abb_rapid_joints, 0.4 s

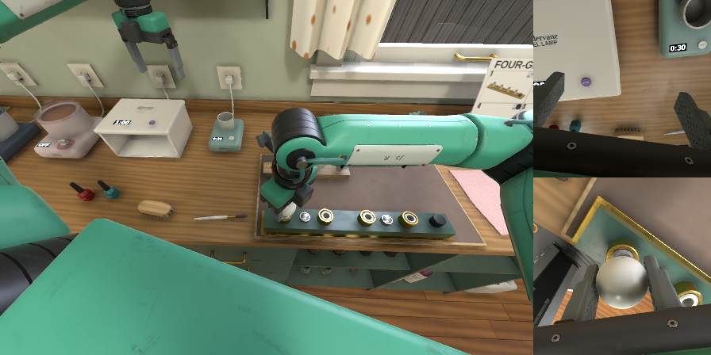R joints 90 9 -86 121 -88 93 50, 352 56 956, 0 0 -100, 89 -46 0, 43. L joints 128 66 -111 93 106 -103 26, 556 468 1119, 0 0 -100, 0 -100 0, 110. Torso joints 579. Base. Camera 126 26 1362, 58 20 -79, 32 -95 0
T_ROB_R: MoveAbsJ [90.4,9.3,-85.8,121.4,-87.7,93.4,49.6], vmax, fine, tool0;
T_ROB_R: g_MoveTo 43.1;
T_ROB_L: MoveAbsJ [127.6,65.6,-111.3,92.6,105.6,-102.5,25.9], vmax, fine, tool0;
T_ROB_L: g_MoveTo 110.0;
Set_torso [578.6];
Set_base [0.0,0.0,0.0];

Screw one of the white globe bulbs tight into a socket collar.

T_ROB_R: MoveAbsJ [89.1,9.3,-86.2,121.8,-89.3,93.7,106.3], vmax, fine, tool0;
T_ROB_R: g_MoveTo 38.0;
T_ROB_L: MoveAbsJ [126.3,65.9,-110.0,93.0,105.0,-102.6,26.1], vmax, fine, tool0;
Set_torso [583.0];
